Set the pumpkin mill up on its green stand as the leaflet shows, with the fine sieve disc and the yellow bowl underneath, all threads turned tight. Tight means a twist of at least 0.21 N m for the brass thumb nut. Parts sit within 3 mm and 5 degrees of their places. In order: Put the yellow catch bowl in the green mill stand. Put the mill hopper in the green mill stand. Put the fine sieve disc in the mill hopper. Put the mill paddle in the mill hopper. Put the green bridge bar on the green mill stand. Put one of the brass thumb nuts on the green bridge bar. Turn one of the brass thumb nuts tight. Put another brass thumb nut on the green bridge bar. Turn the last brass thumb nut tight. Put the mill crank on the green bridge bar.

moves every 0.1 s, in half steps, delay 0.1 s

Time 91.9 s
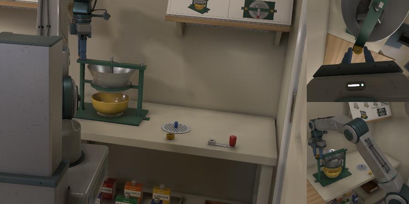C518 R439613707500600502534502406035e430535620

R502500499500388497500
R500500500499384498500
R501500502499384498500
R501500502500384497500
R500498500500384497500
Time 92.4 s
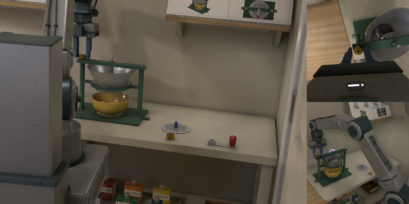C518 R440613707500600502598500483035e437534620

R500500500499384498500
R503500500499384498500
R503500500500384497500
R500500500500384497500
R500500500500384497500
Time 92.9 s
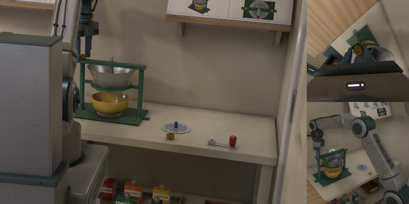C518 R440613707500600503561498579035e444534620

R500500500499384498500
R500500500499384498500
R500500500500384497500
R502500499500386497500
R502500499499386498500
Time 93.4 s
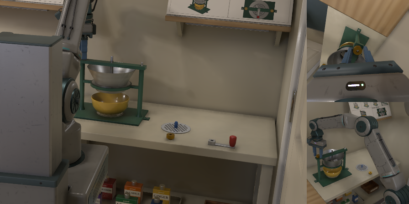C518 R440613707500600503457498590035e451535620

R501500502499392498500
R501500502502432499500
R500500500500476500500
hold
hold
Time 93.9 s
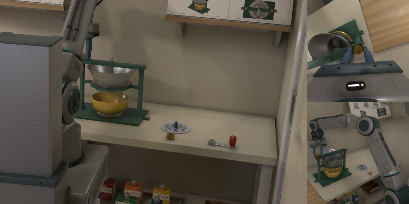C518 R441613707500600502412499548035e456537621

R500500500500500500494
hold
R500500500500500500494
hold
R502500499500502500494
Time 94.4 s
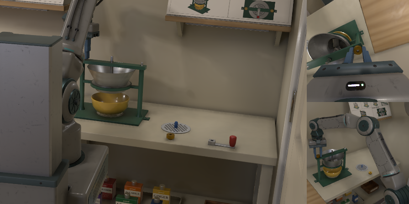C518 R440613707500600502412499548025e456537621

hold
R502500499500508500494
R500500500500544500500
R500500500501584502500
R500500500501602502500
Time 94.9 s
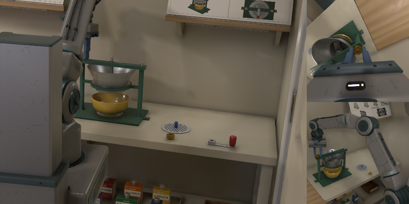C518 R440613707500600502426499567025e455536621

R500500500501606502500
R500500500502606503500
R500500500502606503500
R498500501502606503500
R498500501502606503500
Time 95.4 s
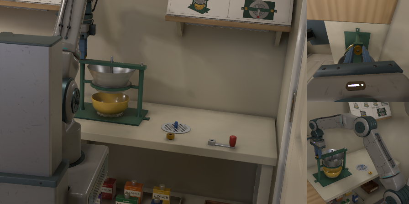C518 R440613707501600502516498599025e449535620

R498500501502604503500
R498500501501604502500
R498500501501606502500
R498500501502606503500
R498500501502606503500
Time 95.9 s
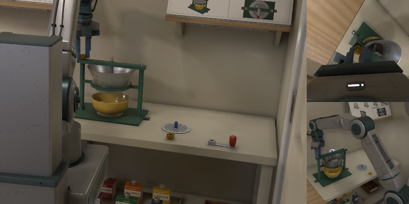C518 R440613707501600502591499541025e443534620

R498500501501602502500
R498500501501584502500
R498500501501566502500
R498500501501550502500
R498500501501538502500
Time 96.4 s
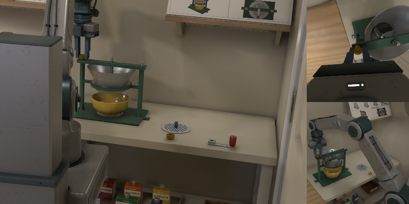C518 R440613707501600502593500464025e437534620

R498500501501522502500
hold
R498500501501502502500
hold
R498500501501502502500
R498500501501512502500
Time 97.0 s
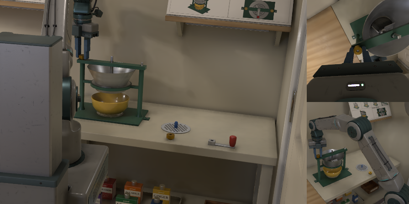C518 R440613707501600502588500452025e436535620

R498500501501522502500
R498500501501516502500
hold
hold
R498500501501502502517
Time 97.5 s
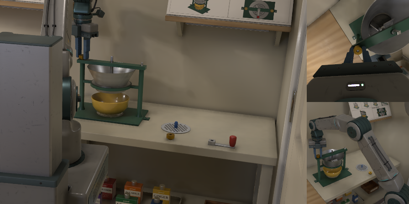C518 R440613707501600502582501443025e436535620

hold
R500500500
hold
R502490499
R502474499
